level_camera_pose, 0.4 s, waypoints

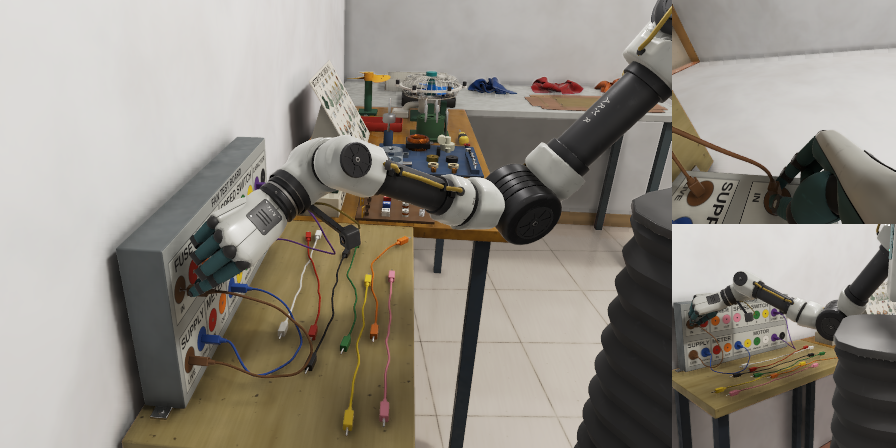R -171 358 591, -75 66 -3, -11 -17 -98, 0, tips 15 34 125, 16 55 126, 7 44 63, -10 43 56, -22 41 52. Base. Camera 532, 0 42 91, 100 0 0
R457589398425566497489483402000t500500500i500500500m500500500r500500500l500500500 B500500500

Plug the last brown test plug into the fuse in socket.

R454589399424564489499483402000t504531486i506470484m500501499r500500499
